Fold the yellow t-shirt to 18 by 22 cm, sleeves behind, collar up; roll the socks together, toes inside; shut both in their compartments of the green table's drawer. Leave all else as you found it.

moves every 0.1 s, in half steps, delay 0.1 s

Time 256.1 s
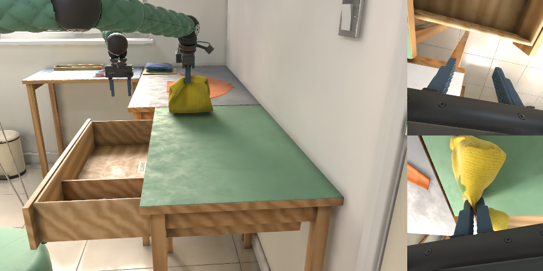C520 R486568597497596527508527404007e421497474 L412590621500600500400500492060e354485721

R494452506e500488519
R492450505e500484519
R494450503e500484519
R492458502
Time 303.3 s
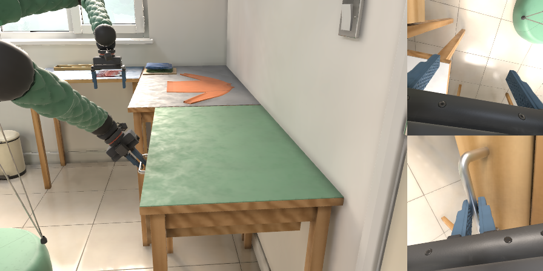C520 R450632531564577506577436507012e401526420 L401581620500600499400500492108e347483725

R502496497
hold
hold
R499496497
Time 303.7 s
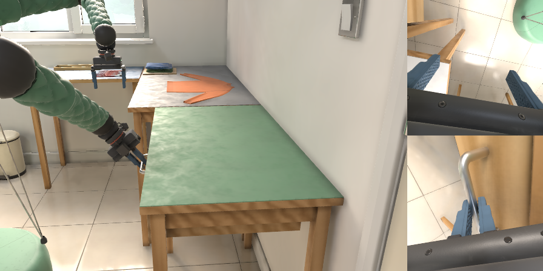C520 R450632531564577506577436507012e401525420 L401581620500600499400500492108e347483725

R499496497501502498510
R498496496
R497496498500502500520
R495496497
R494496499500500500500
R492492498
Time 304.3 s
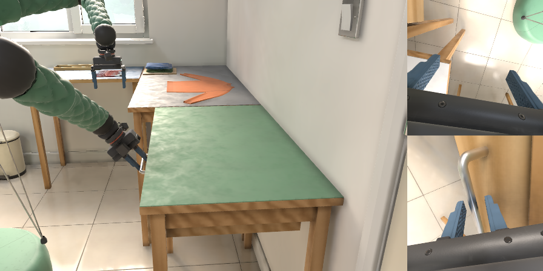C520 R450631531564577505577436506032e401525420 L401581619500600499400500492108e347483725

R488486497
R480476498
R474470496500500500503
R472464497
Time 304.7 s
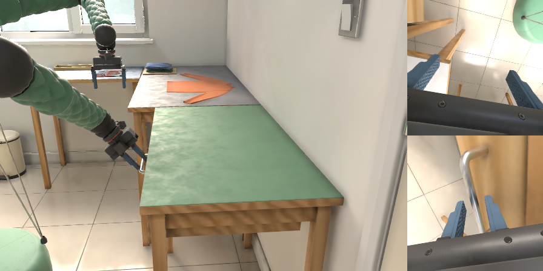C520 R448629531564577505577436506032e401524419 L401581619500600499400500492108e347483725

R470462496500500500515
R469460493
R466458487501500503512e493476484
R461452479500500507500
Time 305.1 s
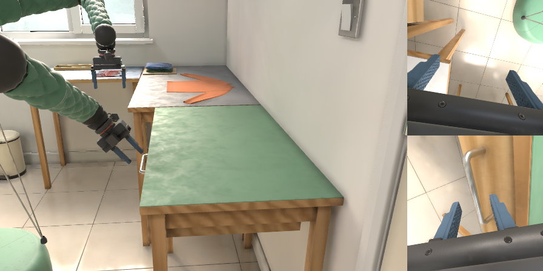C520 R441621530564577505577436506056e399520414 L401581620500600499400500492108e347483725

R458446473498500511512
R457444467499500513500
R457442463498500515513
R456442460497500517500e472452460
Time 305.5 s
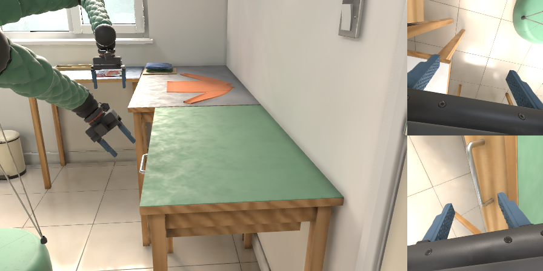C520 R434611525558581505581441507070e395513408 L401581619500600499400500492108e346483725

R455442462499500518512e471448462
R459446464500500516500
R463452464498502515512
R469458470497500512500
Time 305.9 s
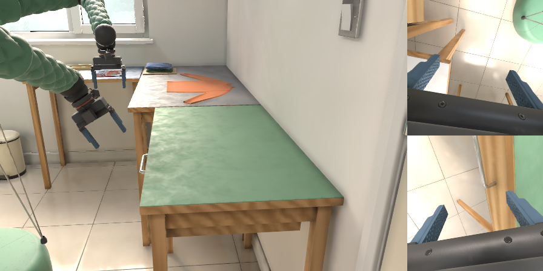C520 R425600518549587504587451507095e388503399 L401581619500600499400500492108e347483725

R476466479498500511500
R487480487
hold
hold
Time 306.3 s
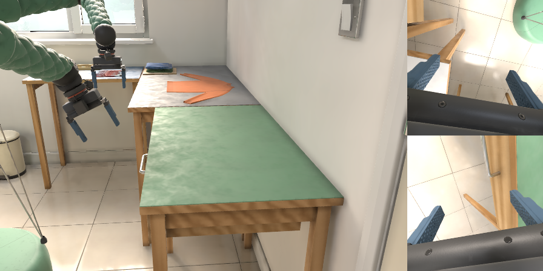C520 R420593513542590503590457508107e383499394 L401581619500600499400500492108e347483725

hold
hold
hold
hold
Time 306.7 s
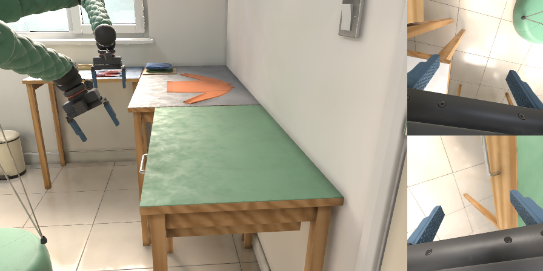C520 R420593513542591503590457508107e383499394 L401581619500600499400500492108e347483725

hold
hold
hold
hold
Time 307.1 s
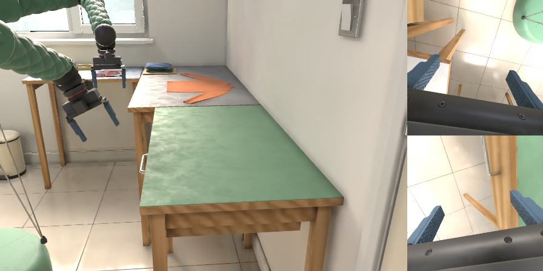C520 R420593513542590503590457508107e383499394 L401581619500600499400500492108e347483725

hold
hold
hold
hold
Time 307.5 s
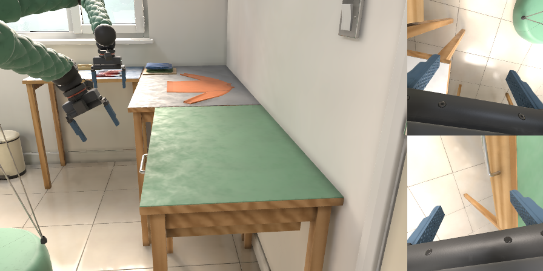C520 R420593513542590503590457508107e383499394 L401581619500600499400500492108e347483725

done
